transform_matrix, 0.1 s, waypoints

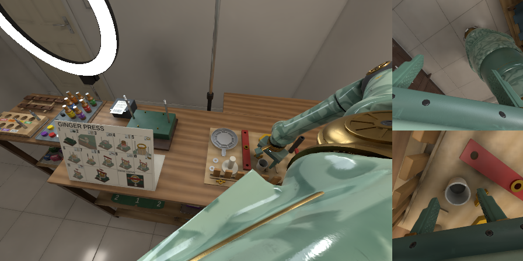R 187 -525 901, 0 0 -100, 100 0 0, 64. L 154 336 940, 0 -1 -100, 0 -100 1, 110. Base. Head -37 50. Camera 81 -46 1568, 51 -38 -77, -60 -80 0
right matrix: -0.003 1.000 0.000 0.187 1.000 0.003 0.000 -0.525 0.000 0.000 -1.000 0.901; gripper: 0.064
left matrix: 1.000 0.001 -0.004 0.154 0.001 -1.000 -0.005 0.336 -0.004 0.005 -1.000 0.940; gripper: 0.110
base: 0.000 0.000 0.000
head: -0.637 0.880

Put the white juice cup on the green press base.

right matrix: -0.003 1.000 0.000 0.187 1.000 0.003 -0.001 -0.525 -0.001 0.000 -1.000 0.901
left matrix: 1.000 0.001 -0.001 0.155 0.001 -1.000 0.001 0.336 -0.001 -0.001 -1.000 0.940
head: -0.624 0.882
